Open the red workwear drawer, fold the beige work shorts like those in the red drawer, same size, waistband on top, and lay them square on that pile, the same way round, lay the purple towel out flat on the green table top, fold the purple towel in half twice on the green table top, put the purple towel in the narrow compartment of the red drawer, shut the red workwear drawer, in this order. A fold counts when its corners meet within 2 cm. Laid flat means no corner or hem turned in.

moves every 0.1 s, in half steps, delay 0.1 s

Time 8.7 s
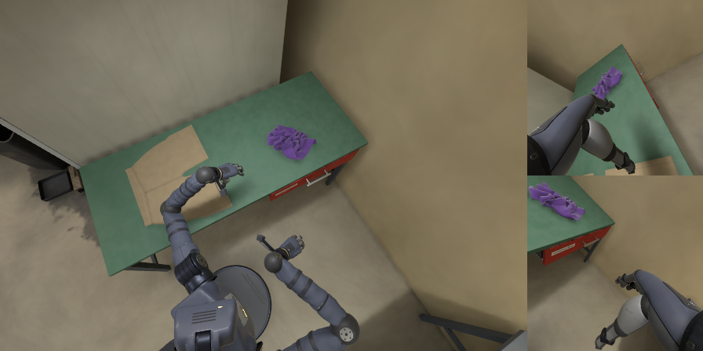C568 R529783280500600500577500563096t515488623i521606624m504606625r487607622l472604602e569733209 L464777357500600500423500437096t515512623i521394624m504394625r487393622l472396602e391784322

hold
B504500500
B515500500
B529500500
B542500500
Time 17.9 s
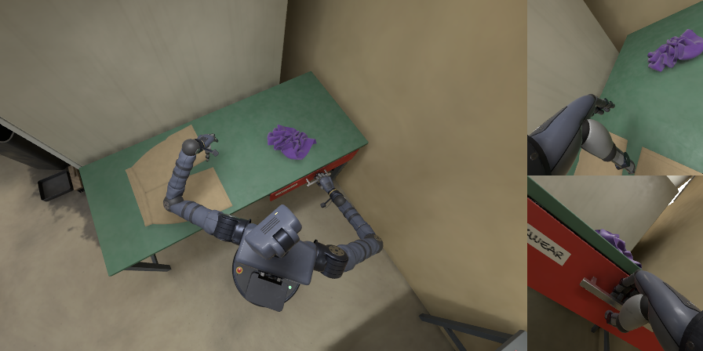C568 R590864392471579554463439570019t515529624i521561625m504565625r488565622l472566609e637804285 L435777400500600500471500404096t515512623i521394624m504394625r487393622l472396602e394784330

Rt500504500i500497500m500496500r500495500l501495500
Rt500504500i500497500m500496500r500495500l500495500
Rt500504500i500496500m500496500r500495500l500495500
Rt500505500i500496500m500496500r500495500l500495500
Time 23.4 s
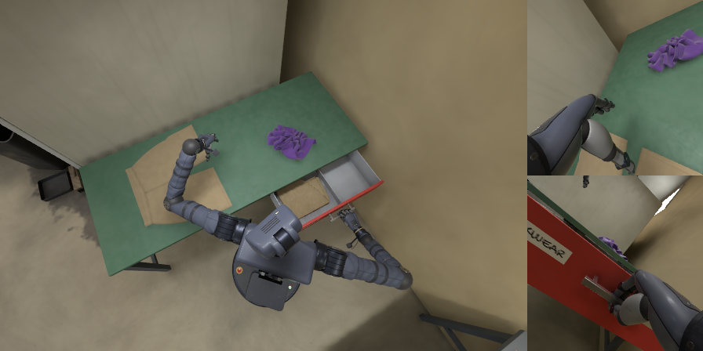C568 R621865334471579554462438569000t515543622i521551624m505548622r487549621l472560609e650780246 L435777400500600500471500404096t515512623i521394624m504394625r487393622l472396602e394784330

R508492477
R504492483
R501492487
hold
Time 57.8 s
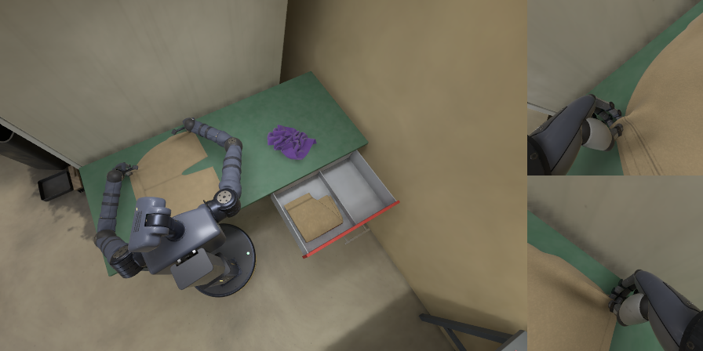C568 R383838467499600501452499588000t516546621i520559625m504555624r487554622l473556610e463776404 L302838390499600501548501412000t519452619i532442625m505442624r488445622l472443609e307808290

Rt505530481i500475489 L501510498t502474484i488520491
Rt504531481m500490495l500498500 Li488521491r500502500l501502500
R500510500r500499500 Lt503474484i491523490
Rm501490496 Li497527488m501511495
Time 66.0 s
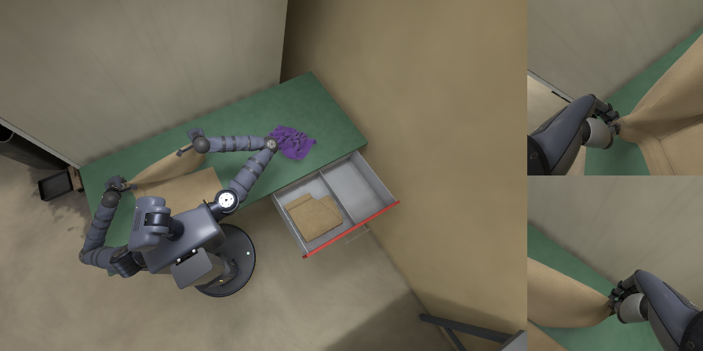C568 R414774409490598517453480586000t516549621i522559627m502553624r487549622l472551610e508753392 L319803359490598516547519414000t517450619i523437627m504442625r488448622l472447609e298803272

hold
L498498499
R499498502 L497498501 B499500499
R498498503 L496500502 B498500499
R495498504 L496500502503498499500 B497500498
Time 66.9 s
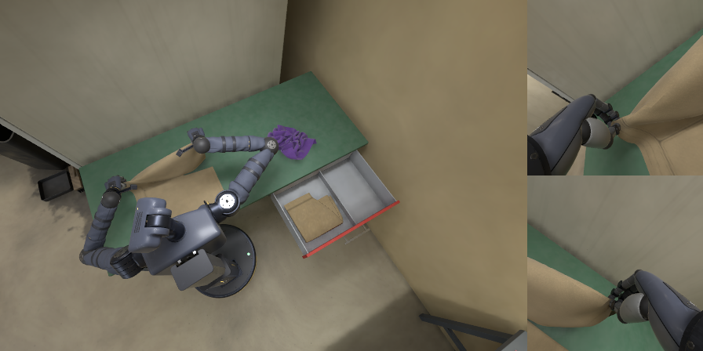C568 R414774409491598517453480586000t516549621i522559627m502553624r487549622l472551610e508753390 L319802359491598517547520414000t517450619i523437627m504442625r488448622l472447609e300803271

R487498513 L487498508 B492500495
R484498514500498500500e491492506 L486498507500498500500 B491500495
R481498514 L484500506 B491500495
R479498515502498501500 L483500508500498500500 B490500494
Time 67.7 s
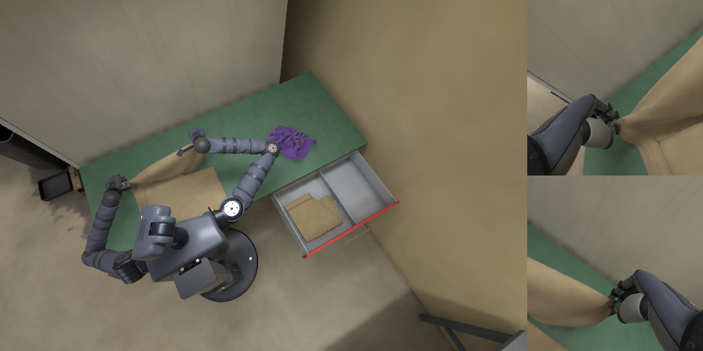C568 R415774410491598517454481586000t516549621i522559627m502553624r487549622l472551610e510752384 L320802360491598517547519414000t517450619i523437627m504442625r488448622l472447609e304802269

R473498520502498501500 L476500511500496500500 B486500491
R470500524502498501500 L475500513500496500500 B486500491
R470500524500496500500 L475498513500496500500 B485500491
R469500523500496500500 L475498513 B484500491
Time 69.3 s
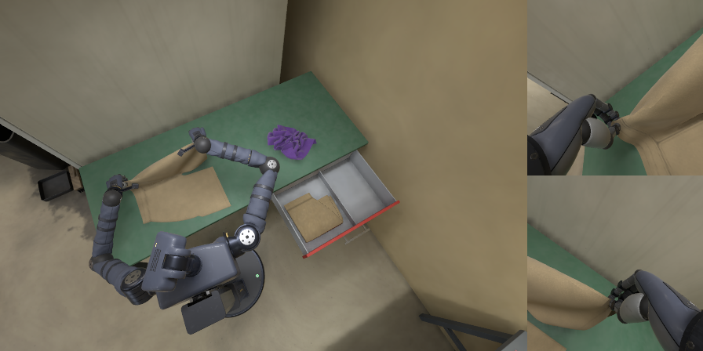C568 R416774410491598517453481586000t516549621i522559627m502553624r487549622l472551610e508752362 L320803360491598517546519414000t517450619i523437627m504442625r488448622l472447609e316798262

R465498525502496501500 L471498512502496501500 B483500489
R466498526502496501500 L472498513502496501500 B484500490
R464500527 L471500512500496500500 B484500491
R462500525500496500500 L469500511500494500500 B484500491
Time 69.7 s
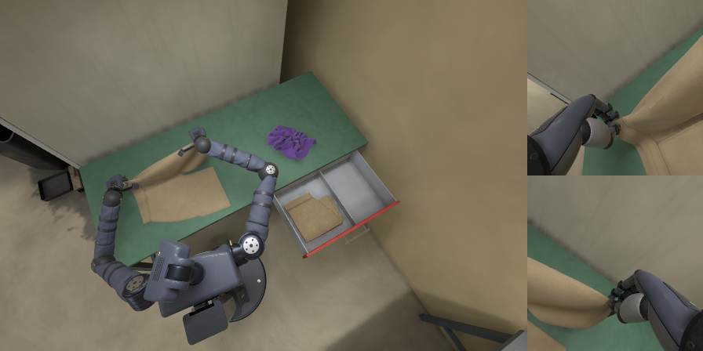C568 R416774410491598517453481586000t516549621i522559627m502553624r487549622l472551610e506751355 L320802360491598517546520414000t517450619i523437627m504442625r488448622l472447609e320797261

R464498522502496501500 L472498510 B484500491
R469496523502496501500 L475498510502496501500 B485500491
R471498522 L475500510500496500500 B485500491
R469500523500496500500 L475500510500496500500 B486500491
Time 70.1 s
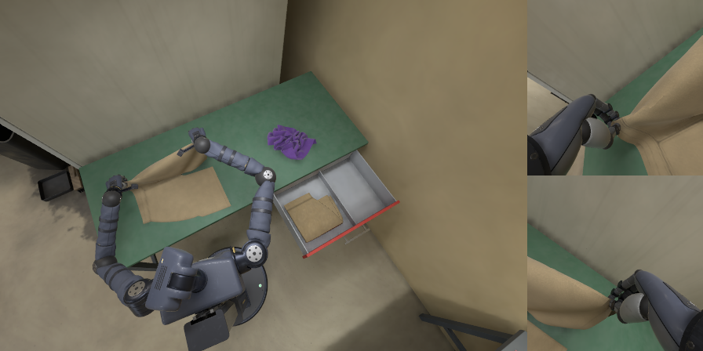C568 R415774410491598517453480586000t516549621i522559627m502553624r487549622l472551610e503751349 L320802360490598517547520414000t517450619i523437627m504442625r488448622l472447609e323796259

R468500520 L475498510500496500500 B487500492
R469498518502496501500 L476498508 B488500493
R472498518 L477500506500496500500 B488500493
R475500517499498502500 L480500506 B488500493
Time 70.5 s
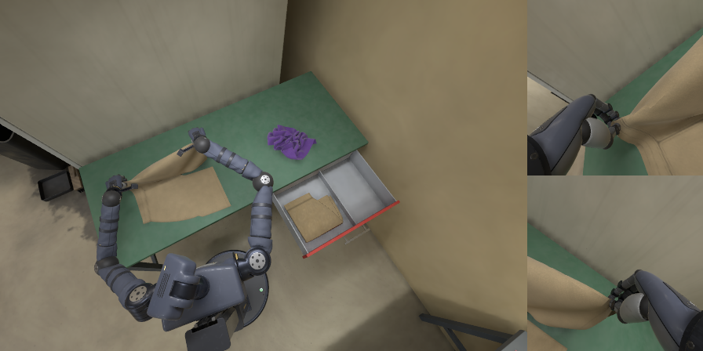C568 R415774410491598517453480586000t516549621i522559627m502553624r487549622l472551610e500751343 L320802360491598517547519414000t517450619i523437627m504442625r488448622l472447609e325795258

R476498515500498500500 L482500505502496501500 B489500494
R477498514502498501500 L482498505 B491500495
R478498512502496501500 L481500504500498500500 B492500495
R480500513 L483500504500498500500 B492500495
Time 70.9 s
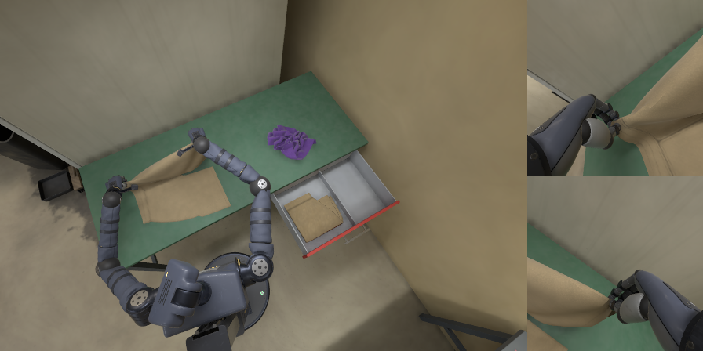C568 R414774409491598518453480586000t516549621i522559627m502553624r487549622l472551610e497750338 L319802359490598518547520414000t517450619i523437627m504442625r488448622l472447609e327795257

R483500511500498500500 L486500503500498500500 B493500496
R486498507 L487498501500498500500 B494500497
R487498506 L490498501500498500500 B495500497
R487500506500498500500 L491500499 B496500498
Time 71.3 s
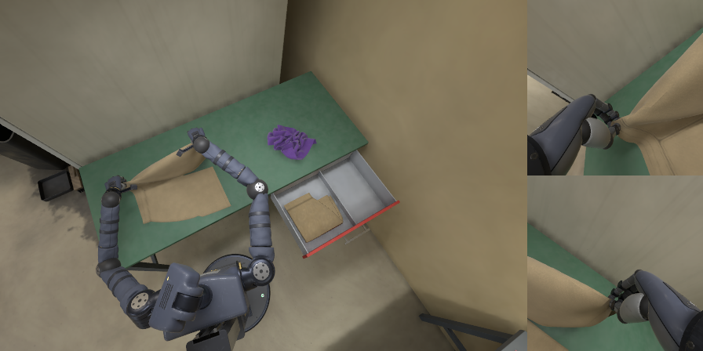C568 R414774409491598517453480586000t516549621i522559627m502553624r487549622l472551610e494750335 L319802359491598517547520414000t517450619i523437627m504442625r488448622l472447609e328794256

R491500503 L491500499500498500500 B497500498
R492500502 L494500498 B498500499
R494498501 L497498498
R496498500 L495498497
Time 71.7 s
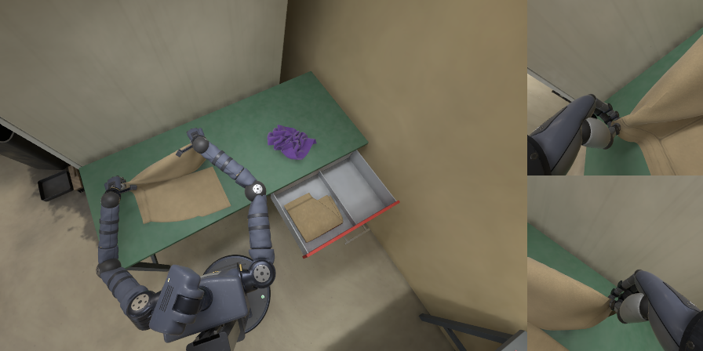C568 R413774409491598517452480586000t516549621i522559627m502553624r487549622l472551610e493750333 L319802358491598517548519414000t517450619i523437627m504442625r488448622l472447609e328794256

L497500498
L498500499500498500500
hold
L501498498
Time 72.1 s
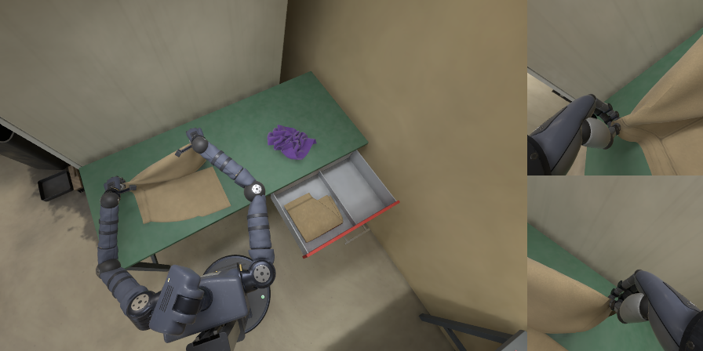C568 R412774409491598517452480586000t516549621i522559627m502553624r487549622l472551610e492750333 L318803358490598517548519415000t517450619i523437627m504442625r488448622l472447609e328794256

hold
hold
L500500500
hold
hold
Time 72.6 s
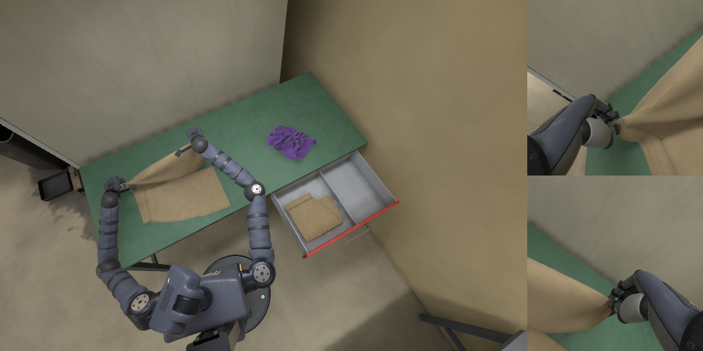C568 R412774409491598517452480586000t516549621i522559627m502553624r487549622l472551610e492750333 L318803358490598517548519415000t517450619i523437627m504442625r488448622l472447609e328794256

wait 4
R502500497 L502500497
R505502492 L503500495
R510504485 L504500491
R513506480 L506500487502500501500
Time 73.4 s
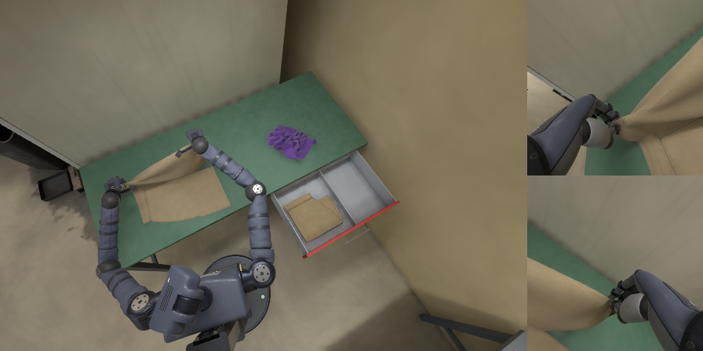C568 R413775408491598517452480586000t516549621i522559627m502553624r487549622l472551610e495750334 L319803357490598517548519415000t517450619i523437627m504442625r488448622l472447609e328794255

R516510472 L511502483
R520512465 L513504480502502501500
R522514462 L514506478502502501500
R521516464 L514506478
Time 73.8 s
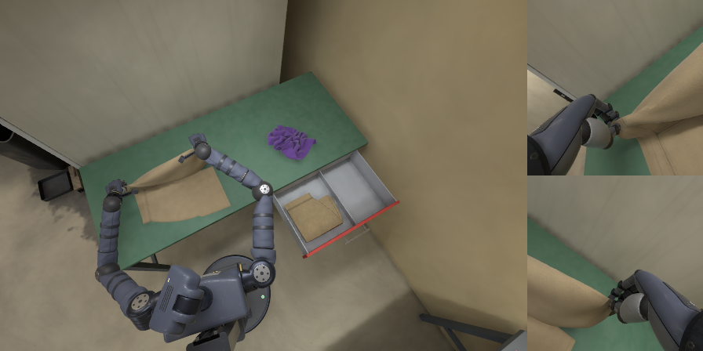C568 R417778401490598518452480586000t516549621i522559627m502553624r487549622l472551610e503752334 L321804353490598519547521414000t517450619i523437627m504442625r488448622l472447609e327796251

R520518465498502499500 L511508479502502501500
R520518465 L510508480
R520520465 L510508480
R520522465 L512508482502500501500
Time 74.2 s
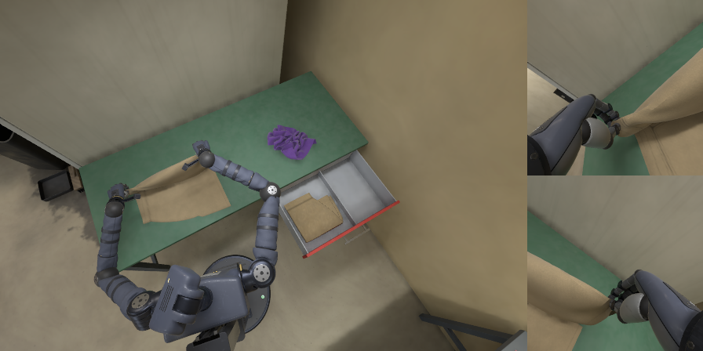C568 R421782393491598517453481586000t516549621i522559627m502553624r487549622l472551610e511754333 L323806349489598519546522414000t517450619i523437627m504442625r488448622l472447609e326798246

R519524467 L512510482
R518526469 L510512480
R517526470 L509514482502502501500
R517526470498502499500 L508516484
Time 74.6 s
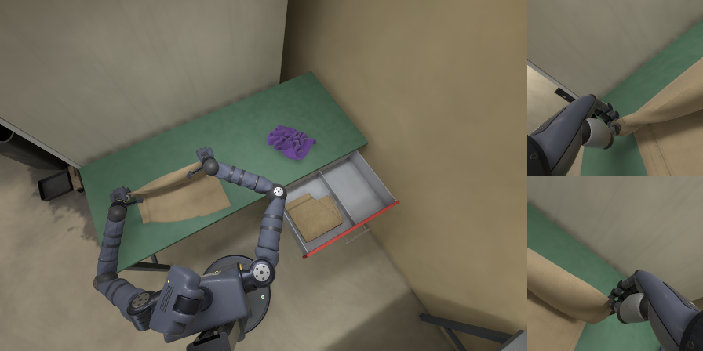C568 R425787387491598517453481586000t516549621i522559627m502553624r487549622l472551610e518757332 L326808345488597521546524414000t517450619i523437627m504442625r488448622l472447609e325800242

R517528470 L508514484
R517530470 L510516485503500499500
R516530472 L510516485
R516532472498500499500 L508516484
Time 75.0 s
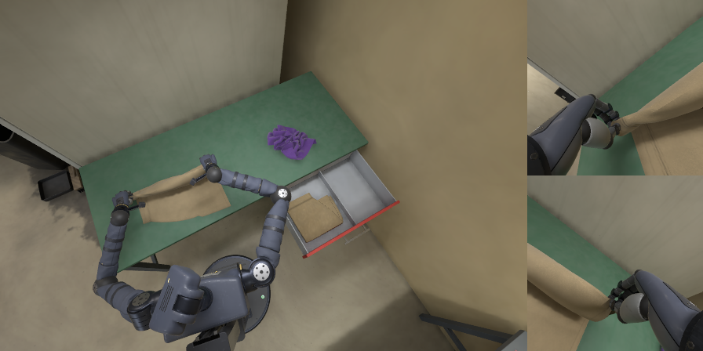C568 R429794380492598517454481587000t516549621i522559627m502553624r487549622l472551610e523760331 L328812342489597522545525414000t517450619i523437627m504442625r488448622l472447609e325801237

R516530472 L508516484
R516530472 L508516484502502501500
R516532472498502499500 L508516484
R516532472 L509516487
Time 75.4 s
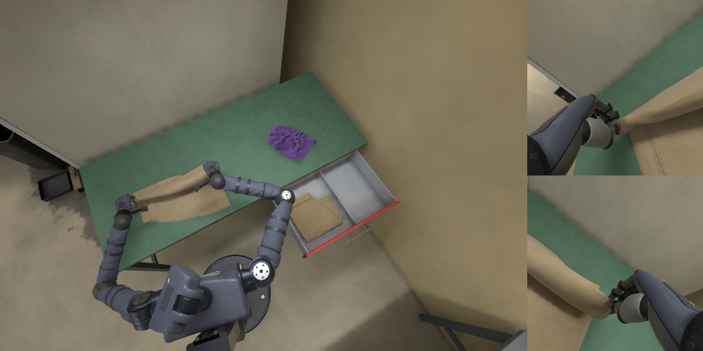C568 R432800374492598516454482587000t516549621i522559627m502553624r487549622l472551610e527763330 L329815338488597523545526414000t517450619i523437627m504442625r488448622l472447609e325803233

R515532474 L509518487
R515532474 L507518485502500501500
R516532475 L508516484
R515532474497500501500 L510516485
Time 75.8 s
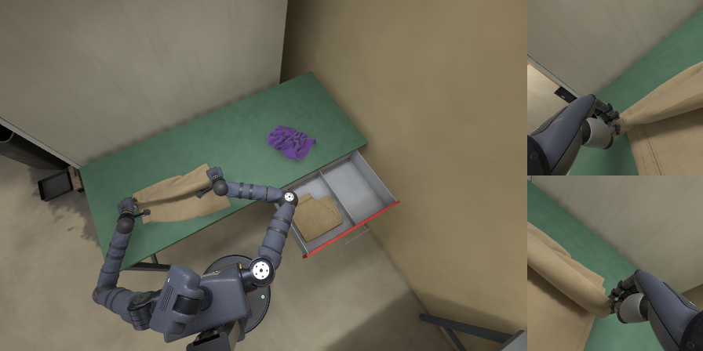C568 R435808369492598516455483587000t516549621i522559627m502553624r487549622l472551610e531766328 L331819335488596524544527414000t517450619i523437627m504442625r488448622l472447609e325804229

R515534474 L509518487
R515534474 L509520487
R514534475 L507518485
R514534475 L507518485
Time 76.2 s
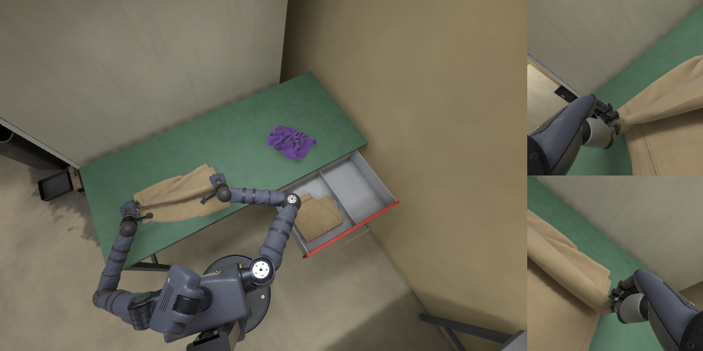C568 R438815363492599514455484588000t516549621i522559627m502553624r487549622l472551610e534770326 L333823333488596524544527414000t517450619i523437627m504442625r488448622l472447609e325805226

R514534475 L509518487502500501500
R512534477498498499500 L509518487
R512530482 L505516489e497498486
R510524485 L503512492
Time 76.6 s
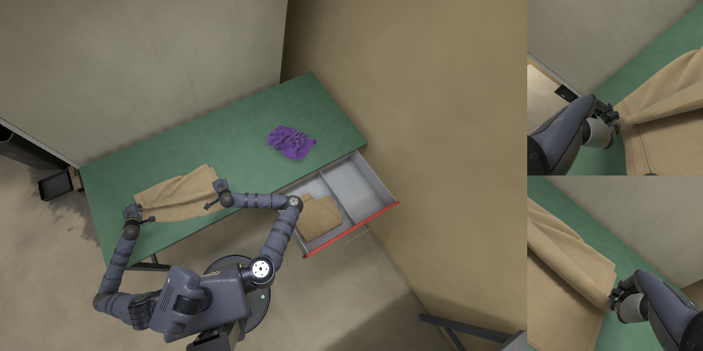C568 R441822359492599514454484587000t516549621i522559627m502553624r487549622l472551610e537773324 L334827330487596524544528415000t517450619i523437627m504442625r488448622l472447609e325806222

R505516489 L503508495
R503508495 L502504497
R502504497 L501502498
R501502498
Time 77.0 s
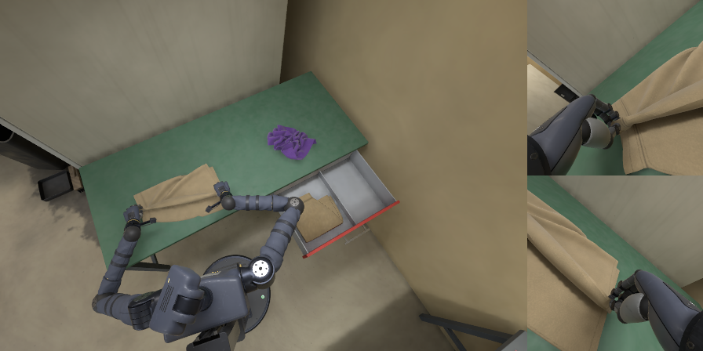C568 R442824357492599514454484587000t516549621i522559627m502553624r487549622l472551610e538774323 L335828329487596524544527415000t517450619i523437627m504442625r488448622l472447609e325806221

hold
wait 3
R502500497 L501500498502500501500
R504502493 L502502497
R508504488 L503502495503500502500
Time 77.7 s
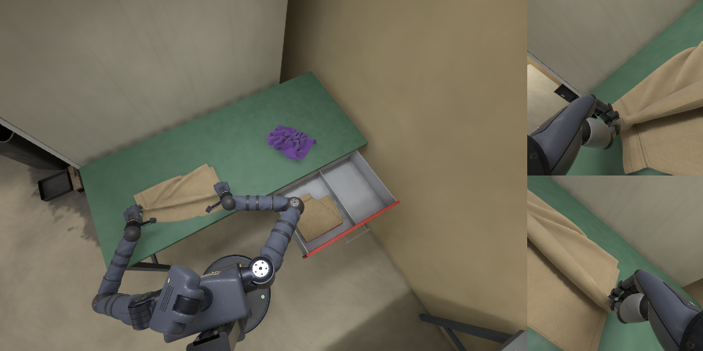C568 R442825357492599514454484587000t516549621i522559627m502553624r487549622l472551610e539775323 L335828329487596525544528415000t517450619i523437627m504442625r488448622l472447609e325806221

R511506486 L503502495505500503500
R513508484 L504504493506500502500
R514508483 L504506493506500502500
R514508483 L503506495505500503500
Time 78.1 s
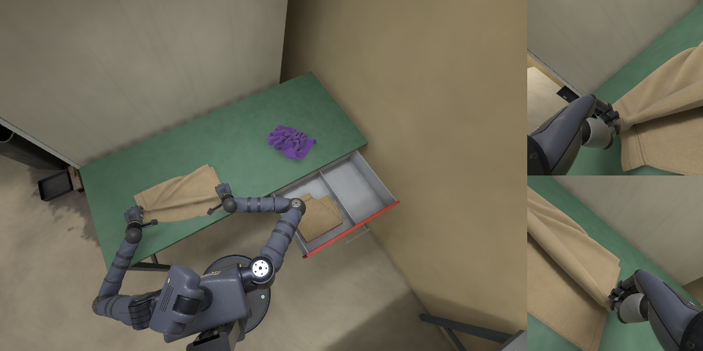C568 R444826354492599514454484587000t516549621i522559627m502553624r487549622l472551610e541775321 L336829328486595528544532416000t517450619i523437627m504442625r488448622l472447609e326807218

R514508483 L503506495505500503500m500513494
R514510483 L504504493505500503500
R514508483 L504504493505498503500m501513494r500501500
R510506488 L502504497
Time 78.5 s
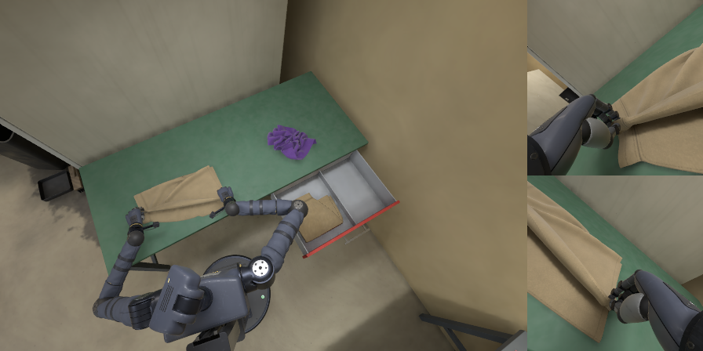C568 R447828350492599514454484587000t516549621i522559627m502553624r487549622l472551610e544776320 L336830327483593532543536417000t516450619i523437627m502443625r488448622l472447609e327808216

R507504493 L501502498504500500500i497530487
hold
hold
hold
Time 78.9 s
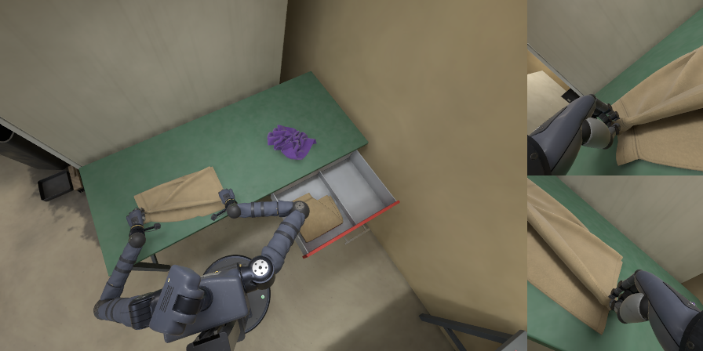C568 R448829348492599514454484587000t516549621i522559627m502553624r487549622l472551610e544776319 L337831327483593534543538418000t516450619i522437627m503443625r488449622l472447609e327808215

hold
R501502498 L501500498
R502504497 L500502496
R502508494 L502506494502500501500
R503512492 L503508495503500502500
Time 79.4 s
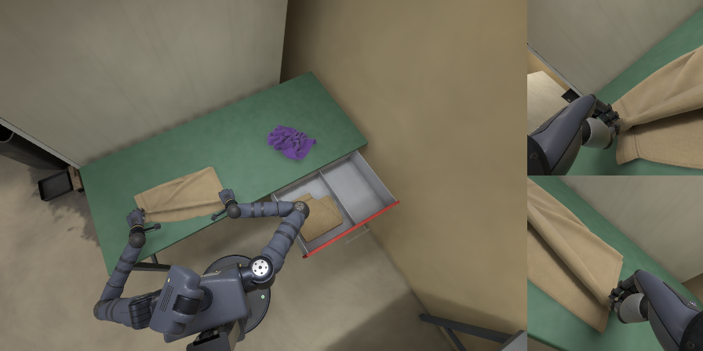C568 R448830348492599514454484587000t516549621i522559627m502553624r487549622l472551610e544777319 L337831326482592534543538418000t516450619i522437627m503443625r488449622l472447609e327808214

R504516491 L503510495
R505516492 L503510495503500502500
R504512493 L502508494
R502506497
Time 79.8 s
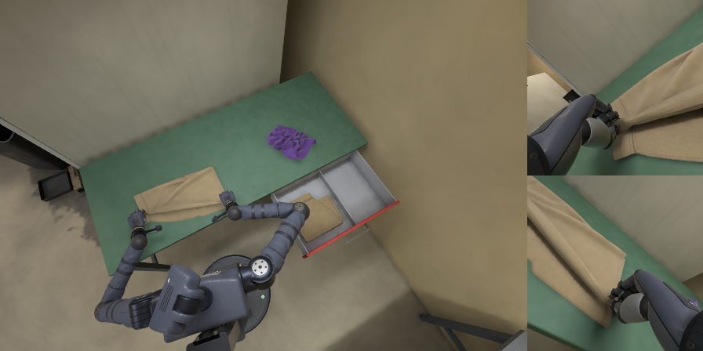C568 R449833346492599514454484587000t516549621i522559627m502553624r487549622l472551610e545779318 L337833325481591536542541419000t516450619i522437627m503443625r488449622l472447609e328809212

R501502498
L500500500
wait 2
Rt504527484i497476489m502492496r500502500l499502500 Lt504478487i498527489m502510495r499498500l500499500
Rt502506495i498491495m501504499r500509501l498510501 L500500500t501497498i499512495m501499498r499490501l499491501
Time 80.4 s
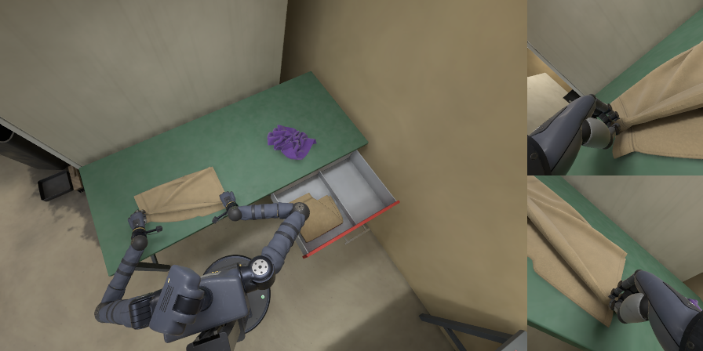C568 R449833346492599514454484587000t516549621i523559627m503553624r487549622l472551610e545779318 L337833325481591536542541419000t516450619i521437627m503443625r488449622l472447609e328809212

Rt499480503i498509499m501514501r500520501l499519501 Lt500521504i500495498m501487500r500479501l499484501
Rt498471504i498515499m501519501r500523501l501517500 Lt498530505i501490499m501485500r501483500l499481500
Rt499469503i499516499m501518501r500515499l501511499 Lt498531504i500487499m501484500r501491499l501487499
Rt500485501i500508500m501509500r500507499l501508499 Lt499516501i500492500m500493500r500494499l501492499
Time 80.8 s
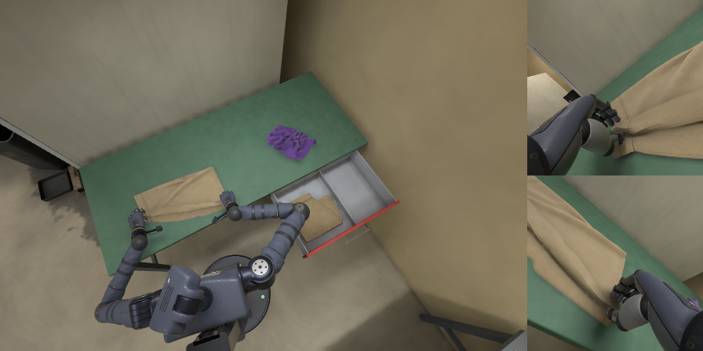C568 R449833346493599514454484587034t515523624i521572625m504572625r487573622l472571610e545779318 L337833325481591536542541419034t515477624i521428625m504428625r488430622l471427610e328809212

Rt500496500m500502500 Lt500504500i500498500
Rt500501500 Lt500499500
Rl500502500 Lm500501500
Lt500499500
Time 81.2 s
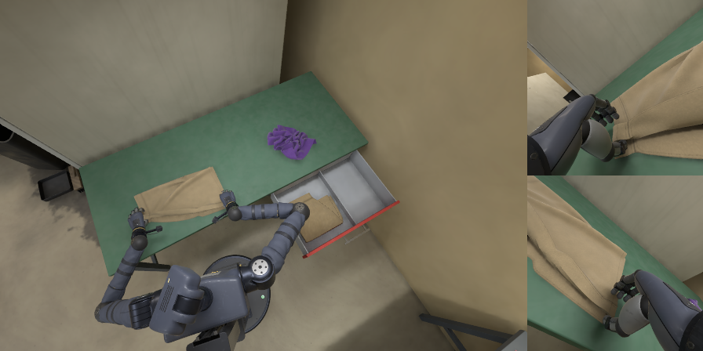C568 R449833346492599514454484587040t515519624i521574625m504574625r487575622l472577610e545779318 L337833325481591536542541419040t515481624i521426625m504426625r488425622l472423609e328809212

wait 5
R500498500498500499500 L501496498498500499500
R501494498497500498500 L501490498493500496500
R499486497493502496500 L499480497485500493500
R500482496492502495500 L500474496480500490500
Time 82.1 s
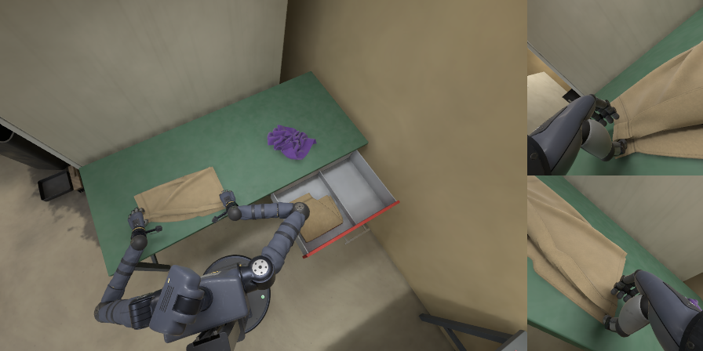C568 R449832346494599512454486588040t515519624i521574625m504574625r487575622l472577610e544778319 L338832325483593533543537418040t515481624i521426625m504426625r488425622l472423609e327808214

R500484496488500492500 L502474494475500486500
R500486496485500493500 L502480494473500487500
R499488494484500492500 L500486496473500487500
R499492494482500491500 L500490496472500484500
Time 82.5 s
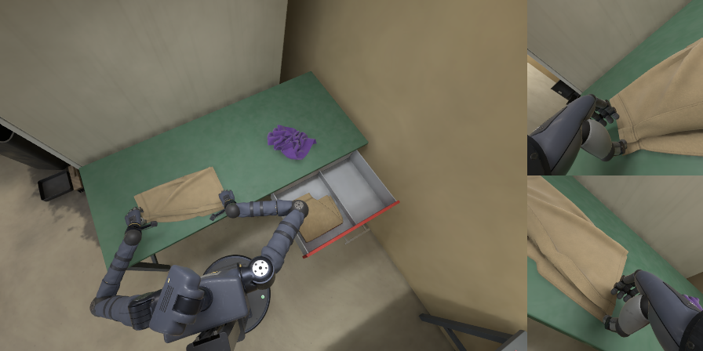C568 R449829344499600503454497589040t515519624i521574625m504574625r487575622l472577610e542774321 L338828323492598515545517413040t515481624i521426625m504426625r488425622l472423609e324804222

R498496496482498491500 L500492496472500484500
R497496498482500491500 L500492496473500487500
R498496496484500492500 L501494498473500487500
R498496496484500492500 L501498498474500485500
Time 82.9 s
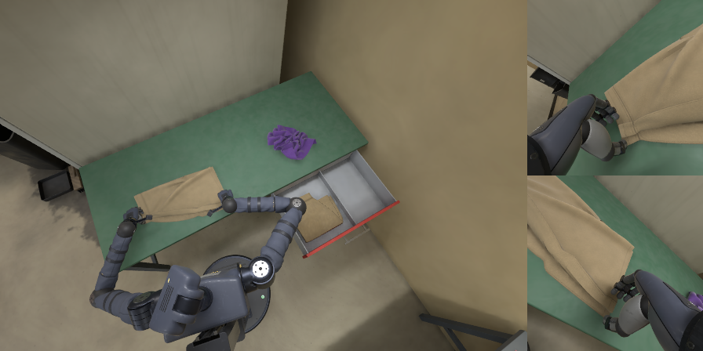C568 R449828343505599490454512588040t515519624i521574625m504574625r487575622l472577610e539772323 L339826321502600495546494411040t515481624i521426625m504426625r488425622l472423609e324802230

R498498499488500492500 L501498498479500489500
R498500499493500496500 L500498500487500494500
R500500500497500498500
L501500498498500499500
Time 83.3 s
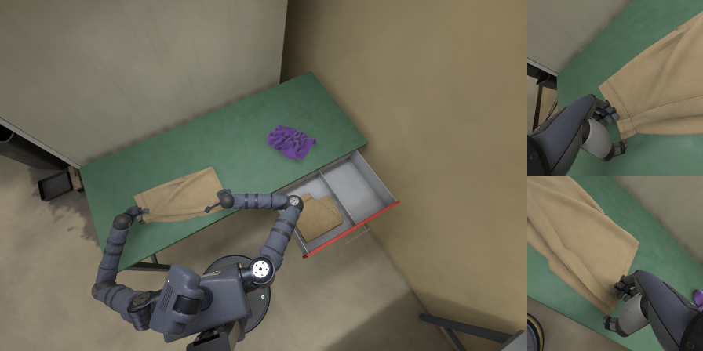C568 R449828342510598482455520587040t515519624i521574625m504574625r487575622l472577610e537772325 L339826321509598482545480413040t515481624i521426625m504426625r488425622l472423609e324801235

hold
hold
L501498503t500502500i500498500m500498500r500498500l500498500
L503496507t500505500i500496500m500495500r500495500l500495500
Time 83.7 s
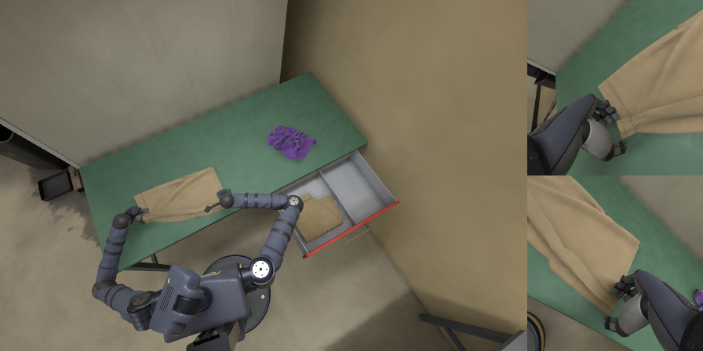C568 R449828342510598482455521587040t515519624i521574625m504574625r487575622l472577610e537771325 L339826320510598481545479413040t515481624i521426625m504426625r488425622l472423609e324801235

L507494512t500508500i500493500m500492500r500492500l501495500
L512492515t500504500i500496500m500496500r500496500l500497500
L514494516t500509500i500490500m500491500r500491500l500490500
L516500515t500503500i500497500m500497500r500497500l500495500
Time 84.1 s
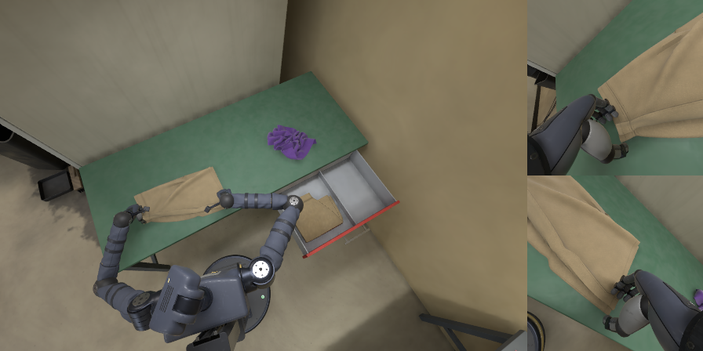C568 R449828342510598482455521587040t515519624i521574625m504574625r487575622l472577610e537771325 L341824323510598482545479413053t515487624i521419625m504419625r487418622l472417609e326802239

L515506514t500508500i500493500m500493500r500493500l501496500
L512512510t500503500i500497500m500497500r500497500l500499500
L510518507t500505500i500495500m500495500r500495500l499493498
L508520503
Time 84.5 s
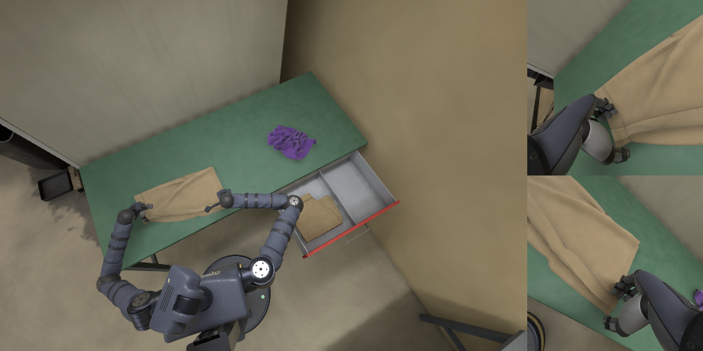C568 R449828342510598482455521587040t515519624i521574625m504574625r487575622l472577610e537771325 L344826326510598481545479413067t515494624i521412626m504412625r487411622l473411609e327803241

L507520497
L505520492
L506516487
L508512484
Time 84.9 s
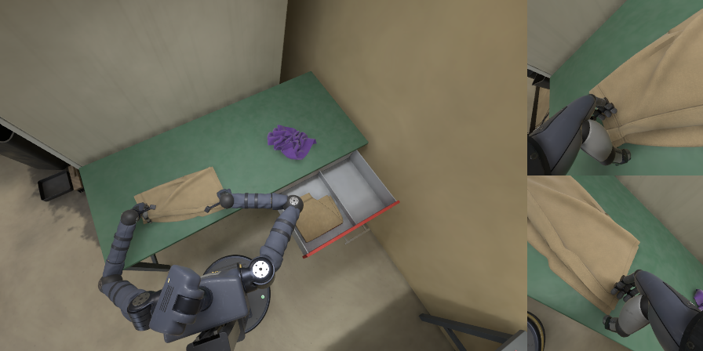C568 R449828342510598482455521587040t515519624i521574625m504574625r487575622l472577610e537771325 L345831325510598481545479413072t515497624i521410626m504409625r487409622l472407608e328805239

L509506482
L510502480
L510500478
L510500478
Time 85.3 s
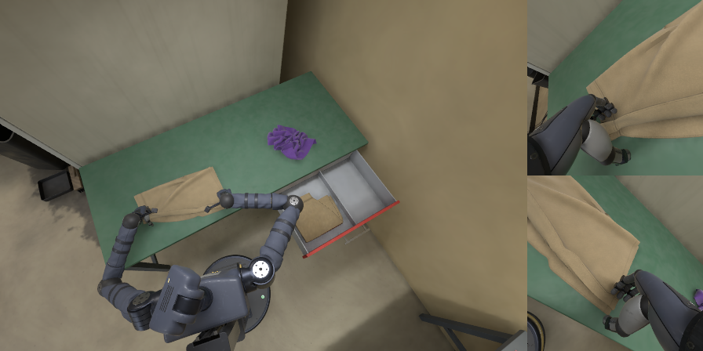C568 R449828342510598482455521587040t515519624i521574625m504574625r487575622l472577610e537771325 L347832321509598482545479413072t515497624i521410626m504409625r487409622l472407608e327805236

L510502478
L509500479e492494483
L510500480
L510500480
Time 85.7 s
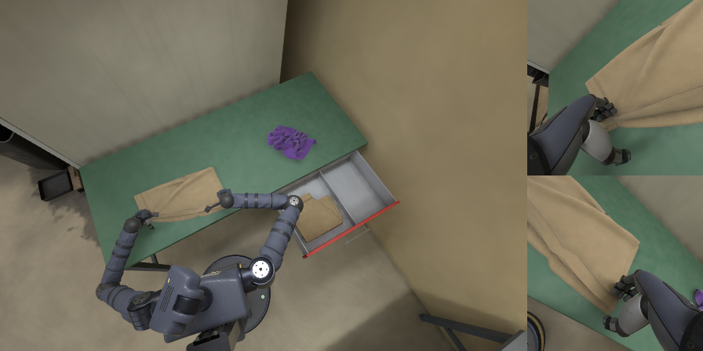C568 R449828342510598482455521587040t515519624i521574625m504574625r487575622l472577610e537771325 L349832316509598482545479413072t515497624i521410626m504409625r487409622l472407608e326805232

L510500478
L510500478
L510500478
L509498479
